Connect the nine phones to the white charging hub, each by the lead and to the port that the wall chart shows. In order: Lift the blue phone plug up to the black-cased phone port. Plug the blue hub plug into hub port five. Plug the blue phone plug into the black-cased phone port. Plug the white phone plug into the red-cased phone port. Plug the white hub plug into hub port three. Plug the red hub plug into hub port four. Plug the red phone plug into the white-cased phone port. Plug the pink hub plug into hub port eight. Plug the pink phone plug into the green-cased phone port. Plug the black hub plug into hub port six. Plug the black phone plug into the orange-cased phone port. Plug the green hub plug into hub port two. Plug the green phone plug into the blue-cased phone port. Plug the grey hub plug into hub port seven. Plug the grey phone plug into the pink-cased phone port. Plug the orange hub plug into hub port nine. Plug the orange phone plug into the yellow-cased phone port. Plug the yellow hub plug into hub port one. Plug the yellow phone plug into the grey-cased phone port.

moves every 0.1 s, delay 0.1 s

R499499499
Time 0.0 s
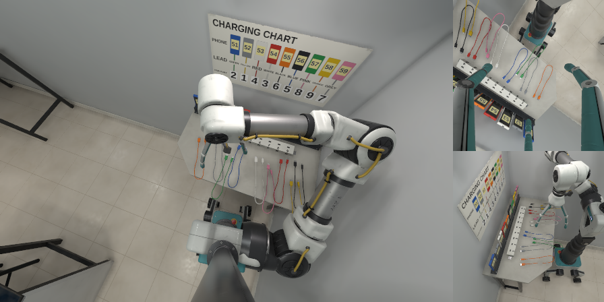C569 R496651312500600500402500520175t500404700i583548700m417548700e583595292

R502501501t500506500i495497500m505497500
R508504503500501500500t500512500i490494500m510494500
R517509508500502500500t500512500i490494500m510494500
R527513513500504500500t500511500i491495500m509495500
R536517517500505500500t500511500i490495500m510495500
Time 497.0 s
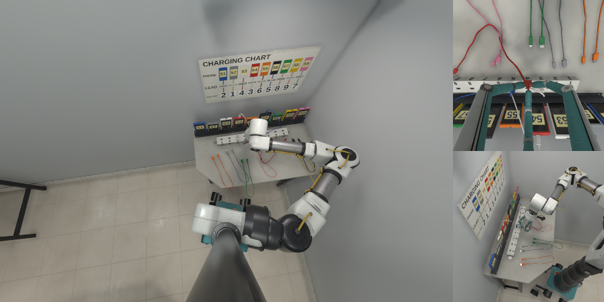C569 R534738360497597524407488535014t500486699i512508699m491505698e619669304

hold
hold
hold
hold
hold
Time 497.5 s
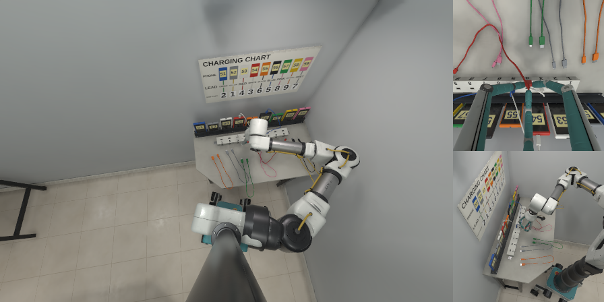C569 R534738360497597524407488535014t500486699i513507699m491505698e619669304

hold
hold
hold
R491503499506500501500
R482508499512500502500
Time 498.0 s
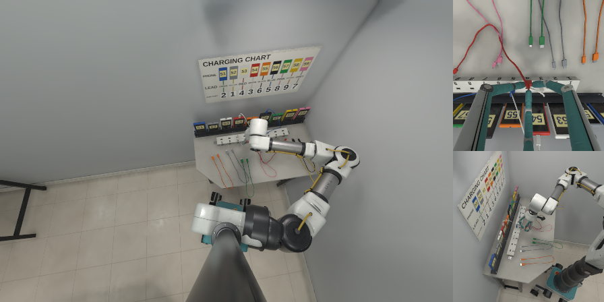C569 R534738360496597525407487535014t500486699i513507699m491505698e619669304

R471513498518499502500e496524498
R465516498522499503500e491532499
R461517498525500503500e486539500
R462519498526500504500e484544497
R467518501523500504500
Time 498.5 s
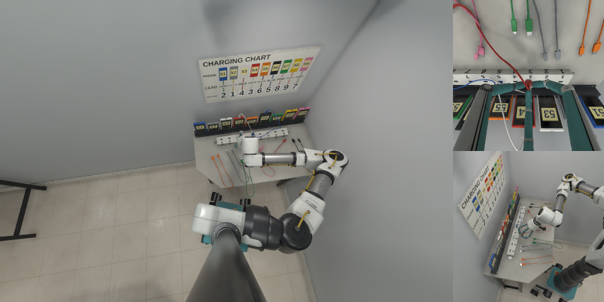C569 R521744362493586551408475530014t500486699i513507699m491505698e616679305

R474519505520499504500
R480519509516500503500
R484520510514500502500
R487519509512500501500
R490517507509499501500
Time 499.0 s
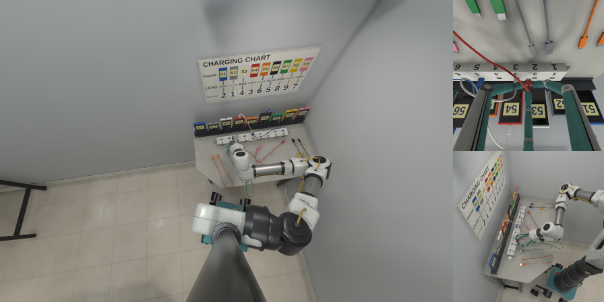C569 R511752366490569571409464522014t500486699i513507699m491505698e609695303

R494514502506499501500
R497511499
R499509496
R500509496
R500508496
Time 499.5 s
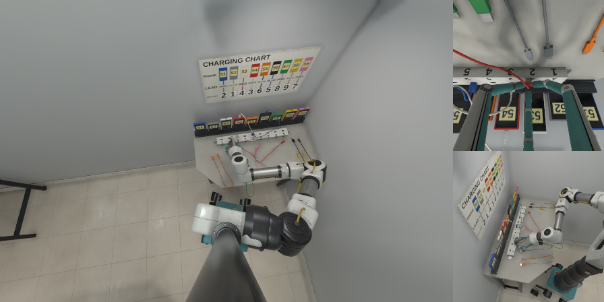C569 R510758367488564576409462518014t500486699i513507699m491505698e607701301

R500507496
R499506497e502500499
R499505498t500502500i495496498
R499504499
R499503498
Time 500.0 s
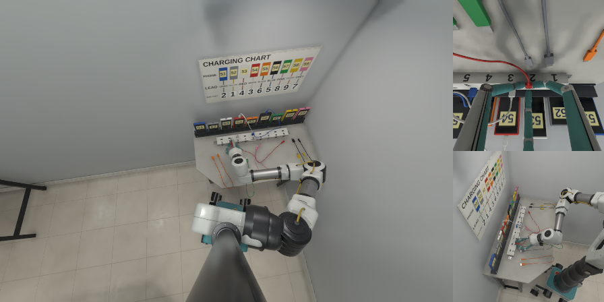C569 R510761366488564576409462518014t500485699i512507699m491505698e607702300

hold
hold
Rt500503499i498495499
hold
hold
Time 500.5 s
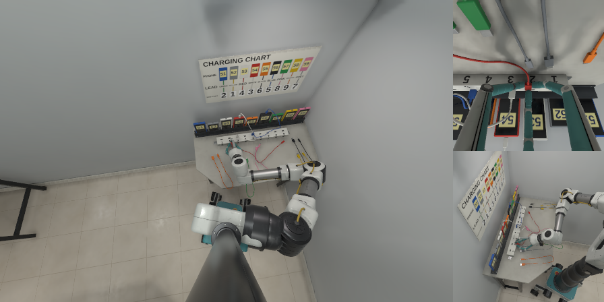C569 R510761366488564576409462518013t500485699i512507699m491506698e607703300

hold
hold
hold
R499501499502500500500t500502499i499497499m499500500
R498502498503500500500m498501500
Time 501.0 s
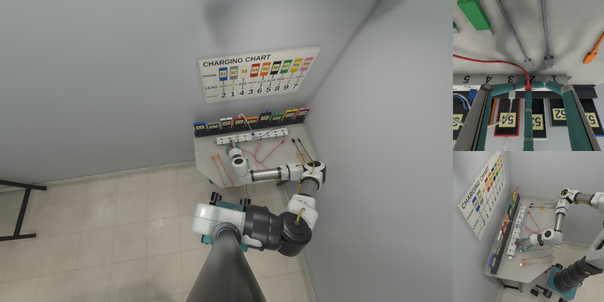C569 R510761366488564576409462518014t500485699i512507699m491506698e607703300

R498503498504500501500
R498503498504500501500t500501500i500498500m499501501
R499502498m499501501
hold
Rm500499500
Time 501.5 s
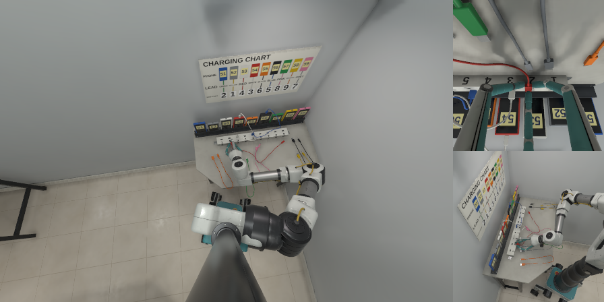C569 R510762366488560579410460516017t500485699i513508699m488507698e607705298

hold
hold
R499498500t500504499i497496499m503498499
R499497500m503497499
R499496500t500504499i496496499m504497499
R499494499m502498499
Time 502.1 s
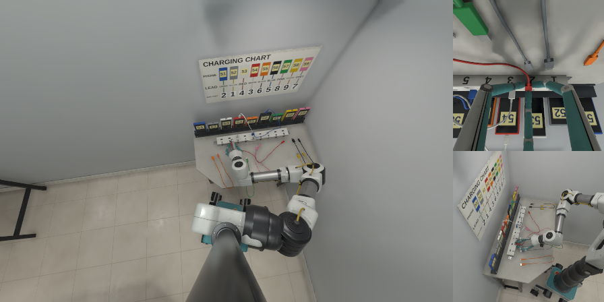C569 R510762366488560579410460516015t500485699i513507699m489506698e607705298

R499491497i496496498
R500489495499500499500m502498499
R500489494494500499500
R500491495489501498500
R499493497484500497500e500480515
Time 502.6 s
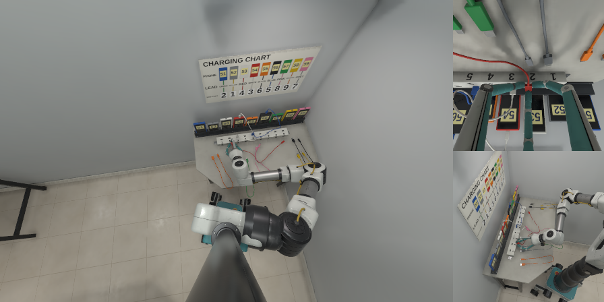C569 R510759364488563577410461518015t500485699i512507699m489506698e608703299

R499495497481500497500e498476518
R499495498480500497500
R499496498479500497500
R499497499479500496500t500505498i495496498m504497498
R499497499479500496500i495495498
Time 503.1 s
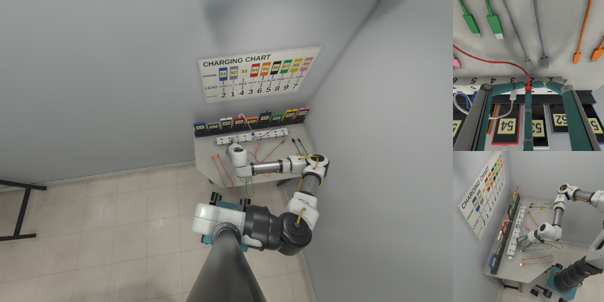C569 R511758362491582556408471527015t500485699i512507699m489506698e606695306

R499498500479500496500m505496498
R499498501479500497500t500505499i494495498
R498499502479500497500
R498500502479500497500
R498501502479500497500
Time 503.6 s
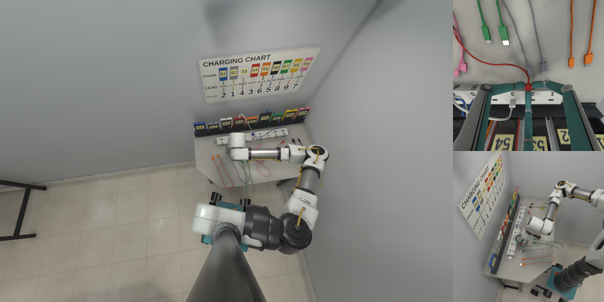C569 R511759361496596528407486534015t500485699i512507699m489506698e602686313

R498501502480500497500
R498501502482500497500
R498500501486500498500
R498500500491500498500
hold
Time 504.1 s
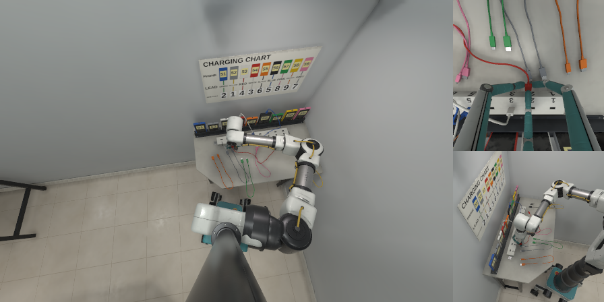C569 R511760360499600502407499536015t500485699i512507699m489506698e595682319

R499499499
R499499499500500500500
hold
hold
R499500502i495496498
R498501506e498497502
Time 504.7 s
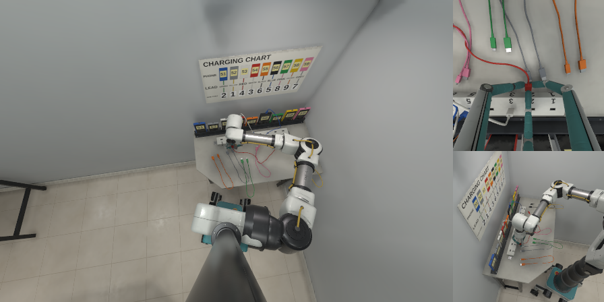C569 R511760359500600500407500536015t500485699i512507699m489506698e593682320

R498503509
R497502511
R497499509502501500500
R498495507504500501500
R498493505506500501500i496496499m503497499
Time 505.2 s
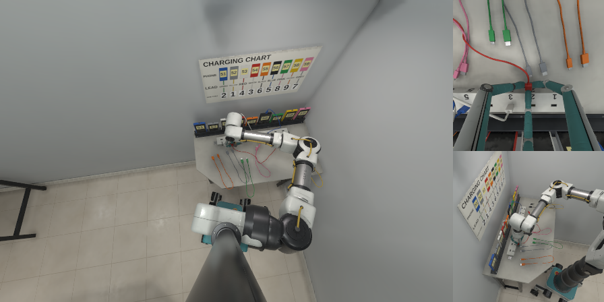C569 R511761363500600501407500537012t500486699i512507699m492503697e592681321

R499493503508500501500t500504499i498496499m498503501
R499493502510500501500
R499494501512500502500t500503499m498502501
R499494501513500502500
R498495501514500502500
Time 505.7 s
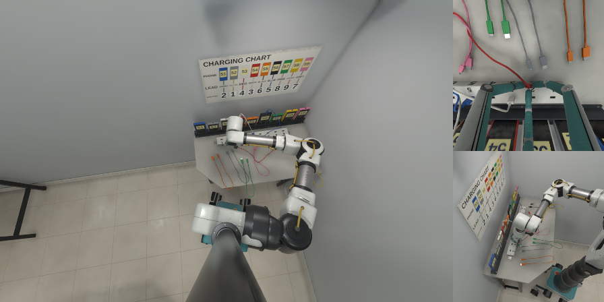C569 R510758366497599516407492536014t500486699i513508700m491505698e596681318

R498496502515500502500
R498497501517500502500
R499498499518500503500
R499499496518500503500
R499500496513500502500
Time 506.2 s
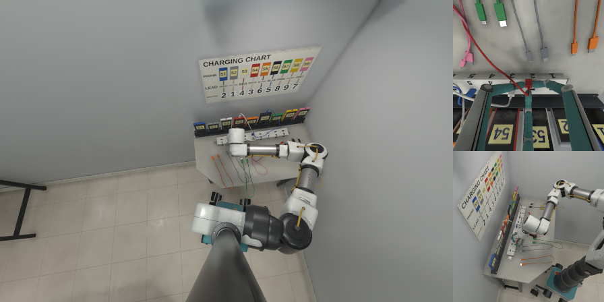C569 R510757368494593537407481533014t500486699i513508700m491505698e600684315

Rt500504499i494497498m501500500
hold
R499499500
hold
hold
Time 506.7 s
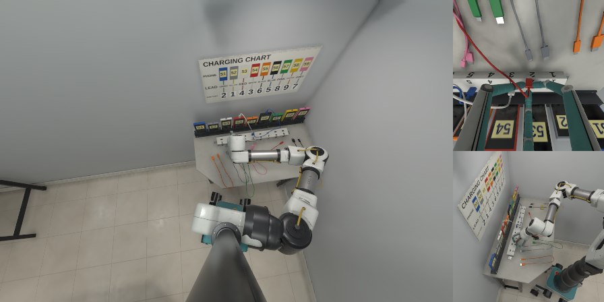C569 R510757368493589545408477531013t500486699i512509699m492505698e602688312

hold
hold
R499498498t500504499i494495498m501499500
R499496497t500505499m502499500
R499492495i493494497m502499499
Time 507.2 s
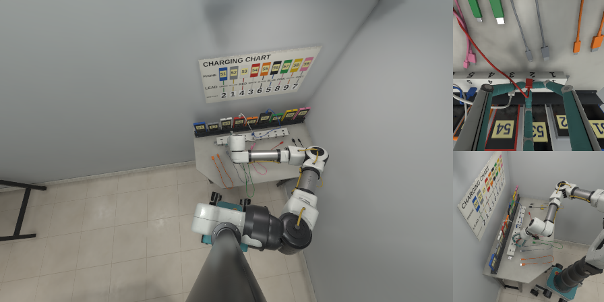C569 R510757368493589545408477531012t500486699i512509699m492505698e602688312

R500488496499500500500t500506498m502499499e504491501
R500487502494500499500e499484507
R500488509488500498500
R499490515483500497500
R498490515482500497500
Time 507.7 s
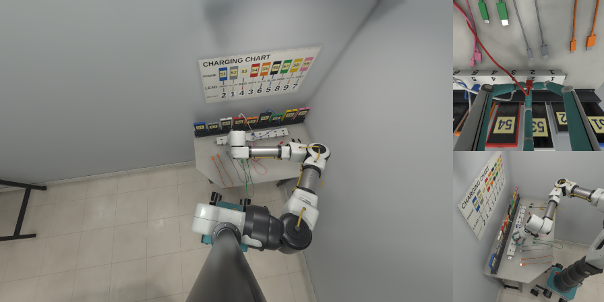C569 R510753369494593537407481533010t500487699i511510699m494504697e602683314

R498492510487500498500
hold
hold
hold
hold
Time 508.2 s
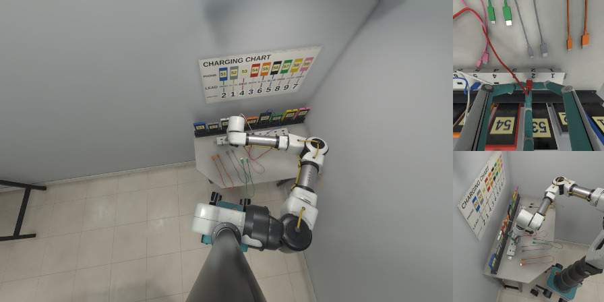C569 R510751371496597524407488535010t500487699i511510699m494504697e597678319

hold
hold
hold
hold
hold
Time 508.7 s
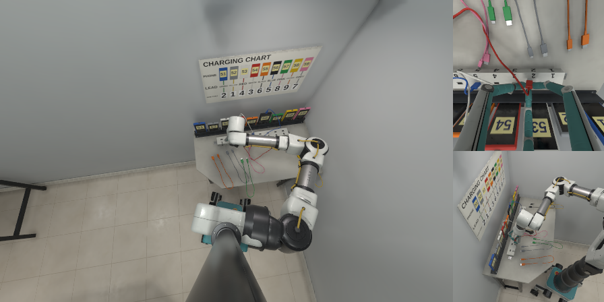C569 R510751371496597524407488535010t500487699i511510699m494504697e598678319

hold
R499495501
R500490502i493493498m501499500
R502481505501500500500
R504476507
R508473509501500500500t500507498i493492497m502499499
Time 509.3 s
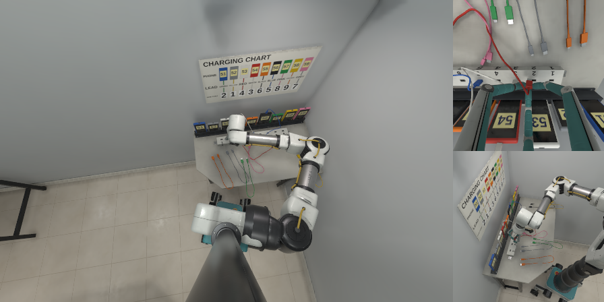C569 R511747372496597524407488535009t500487699i510510699m494503697e598676319

R513476510501500500500t500508498i492490496m504498499
R521482510t500510497i490489495m505497498
R527488510
R531493509
R531497508e521494487
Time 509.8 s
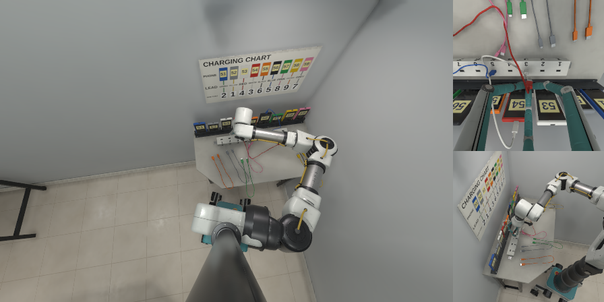C569 R521739377496597525407487535008t500488699i509510699m496502697e605671316

R529500508e520495487
R526504507
R520512505
R514518503
R508523501i491488495m503499499
